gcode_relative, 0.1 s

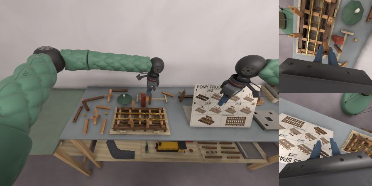R 542 -428 1162, 0 0 -100, -54 84 0, 30. L 680 -47 1085, -1 15 -99, 100 1 0, 17. Base. Head 1 43. Camera 146 -4 1594, 73 2 -69, 3 -100 0

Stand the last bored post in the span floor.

T2 G91 G1 X0.1 Y-0.1 Z-6.0 A0.0 B0.0 C0.0 S0.2
